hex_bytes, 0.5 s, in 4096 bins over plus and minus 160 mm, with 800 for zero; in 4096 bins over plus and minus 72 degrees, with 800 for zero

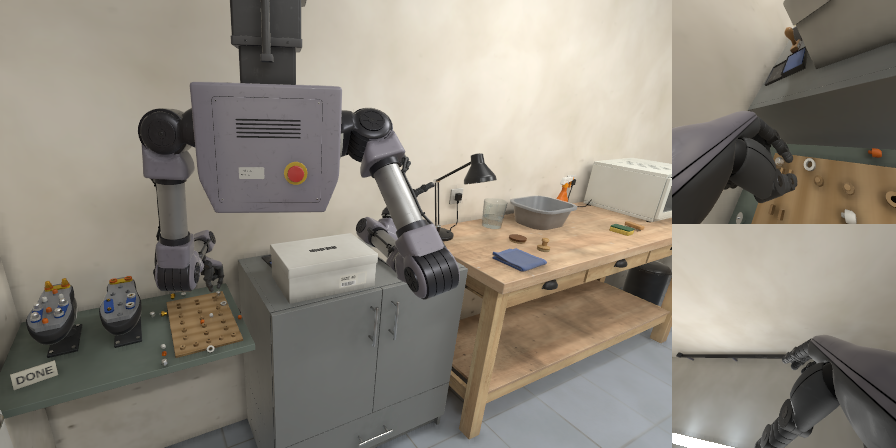R 253 246 1137, 72 -68 11, -50 -41 76, 96, tips 15 -12 123, 26 105 124, 5 106 125, -16 106 122, -40 102 103. L -426 717 1255, -1 100 0, -39 0 -92, 5, tips 15 -32 124, 22 -61 125, 5 -43 74, -11 -40 66, -27 -37 60. Base. Camera 813, 1 34 94, 100 -3 0

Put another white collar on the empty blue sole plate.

80080080080080080000080080080080080080080080080080080080080080080082D6BD9D780F7FE965F0F800800800800800800800800800800800800800800800800800800
